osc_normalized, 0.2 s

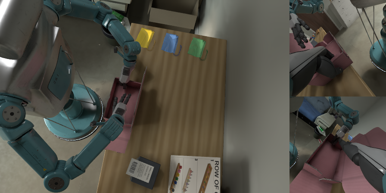R 427 -118 917, -1 0 -100, 21 98 0, 30, tips 56 103 74, 27 143 97, 5 153 102. L 411 86 826, 0 0 -100, 6 100 0, 3, tips 15 -40 123, 18 -57 125, 3 -58 123. Base. Camera 501 -336 1919, 3 31 -95, 99 15 8

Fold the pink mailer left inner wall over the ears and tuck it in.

[0.110, 0.243, -0.084, 0.000, -0.001, 0.039, 0.37, 0.000, 0.000, 0.000, 0.000, 0.000, 0.000, 0.000, 0.000, 0.000, 0.000, 0.000, 0.000, 0.000, 0.000, 0.000, 1.00, 0.000, 0.000, 0.000, 0.000, 0.000, 0.000, 0.000, 0.000, 0.000, 0.000, 0.000, 0.000]
